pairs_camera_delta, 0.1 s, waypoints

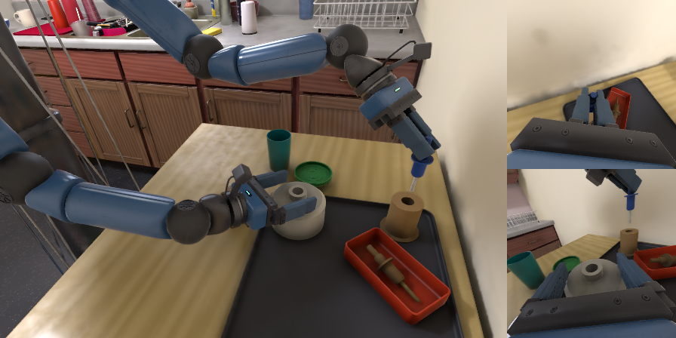R 84 43 625, 88 -22 42, 47 50 -72, 90. L 293 -36 522, 58 81 -11, -73 45 -52, 14. Base. Camera 512, -6 -80 -60

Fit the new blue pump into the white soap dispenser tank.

R: position x=+0 y=+0 z=+0 rotation rx=+0.0 ry=+0.0 rz=+0.1 | L: position x=-2 y=-15 z=-10 rotation rx=-0.6 ry=+0.4 rz=-0.6 grip=-6 | base forward=+0 left=+0 turn_left=+0.0
